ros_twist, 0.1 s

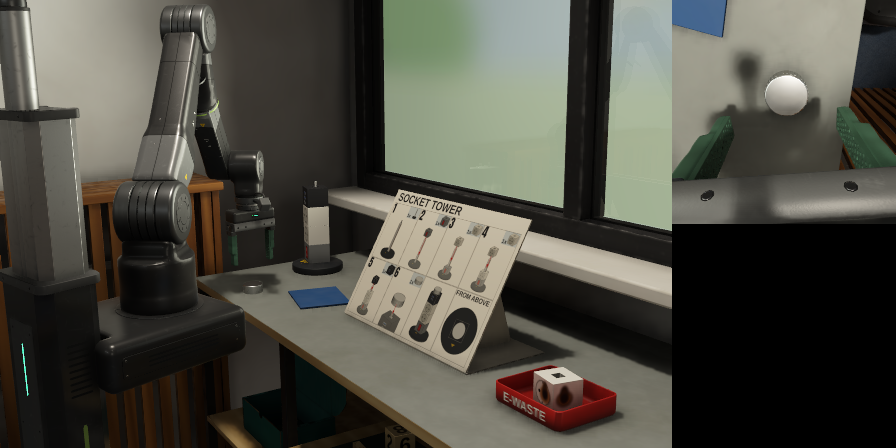R 468 212 86, 0 0 -100, -98 20 0, 86. Base. Camera -772 -1286 575, 70 68 -21, 69 -72 -2

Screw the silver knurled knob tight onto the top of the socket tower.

twist: {linear: {x: -0.003, y: 0.002, z: -0.007}, angular: {x: 0.00, y: 0.00, z: 0.00}}
gripper: {position: 0.086}
cmd_vel: {linear: {x: 0.000, y: 0.000}, angular: {z: 0.00}}
